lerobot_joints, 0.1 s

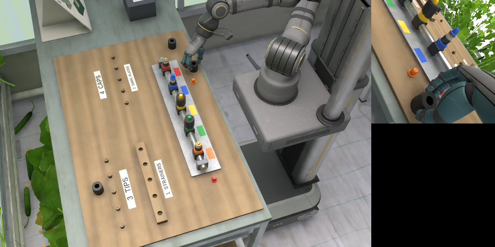R joints 139 84 96 137 -65 55 -27, 291 -188 39, 0 1 -100, 94 35 0, 28, tips 13 17 105, 20 59 105, 5 58 106. Torso joints 512. Base. Camera 626 767 1135, -17 -54 -82, -95 30 0
{"j1.pos": 138.8, "j2.pos": 83.5, "j3.pos": 95.8, "j4.pos": 137.0, "j5.pos": -65.2, "j6.pos": 55.3, "j7.pos": -27.0, "grip.pos": 35, "thumb_x.pos": 13.1, "thumb_y.pos": 17.5, "thumb_z.pos": 104.8, "index_x.pos": 20.2, "index_y.pos": 58.7, "index_z.pos": 105.2, "middle_x.pos": 5.1, "middle_y.pos": 58.4, "middle_z.pos": 105.6, "t1.pos": 511.6, "forward.pos": 0.0, "left.pos": 0.0, "turn_left.pos": 0.0}

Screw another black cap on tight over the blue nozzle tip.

{"j1.pos": 138.8, "j2.pos": 83.5, "j3.pos": 95.8, "j4.pos": 137.0, "j5.pos": -65.1, "j6.pos": 55.4, "j7.pos": -27.0, "grip.pos": 12, "thumb_x.pos": 13.1, "thumb_y.pos": 22.5, "thumb_z.pos": 104.8, "index_x.pos": 20.2, "index_y.pos": 53.7, "index_z.pos": 105.2, "middle_x.pos": 5.1, "middle_y.pos": 52.5, "middle_z.pos": 105.6, "t1.pos": 511.6, "forward.pos": -0.2, "left.pos": 0.0, "turn_left.pos": 0.0}
